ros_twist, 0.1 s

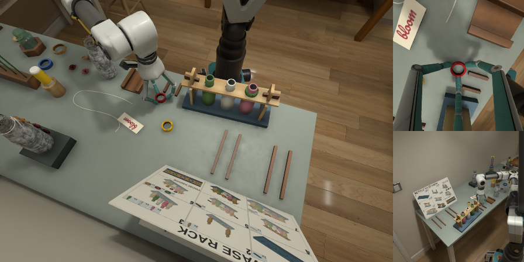R 399 -362 13, 0 0 -100, -81 59 0, 40, tips 0 -27 200, 22 13 199, -23 13 199. Base. Camera 846 -239 656, -41 1 -91, 7 100 -2

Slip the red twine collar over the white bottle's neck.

twist: {linear: {x: 0.000, y: 0.000, z: 0.000}, angular: {x: 0.00, y: 0.00, z: 0.00}}
gripper: {position: 0.024}
thumb: {thumb_x: 0.000, thumb_y: -0.031, thumb_z: 0.002}
index: {index_x: 0.024, index_y: 0.006, index_z: 0.003}
middle: {middle_x: -0.017, middle_y: 0.017, middle_z: -0.005}
cmd_vel: {linear: {x: 0.000, y: 0.000}, angular: {z: 0.00}}
